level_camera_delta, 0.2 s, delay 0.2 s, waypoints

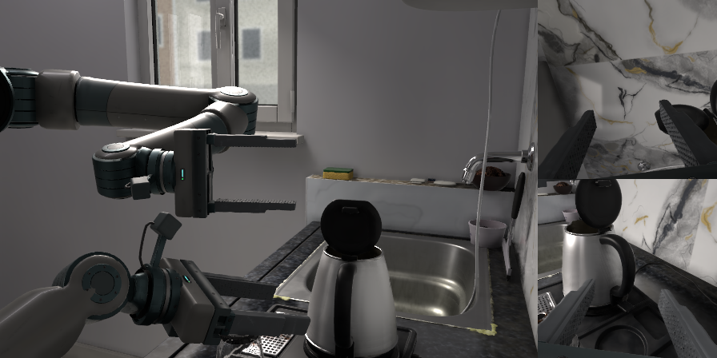R 17 293 633, 82 31 48, 47 13 -87, 80. L 28 123 714, 99 0 -11, -1 100 -4, 80. Camera 463, 0 18 98, 100 0 0

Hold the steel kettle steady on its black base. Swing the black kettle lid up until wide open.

R500500501499500500500 L500500501500500500500
